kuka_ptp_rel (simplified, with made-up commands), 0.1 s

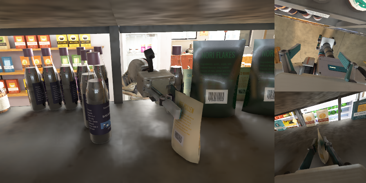R joints 137 48 -116 63 126 -39 7, 792 -441 1563, 95 24 -17, 25 -97 0, 24. L joints 152 38 -98 98 -95 147 -172, 328 218 1437, 0 0 -100, 0 -100 0, 144. Torso joints 366. Camera 1150 -567 1725, -95 7 -31, 8 100 -2

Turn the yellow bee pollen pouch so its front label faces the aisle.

R: PTP_REL {A1 1.23, A2 1.56, A3 -0.31, A4 2.07, A5 -0.98, A6 -0.50, A7 1.10}
R: GRIP(23.2)
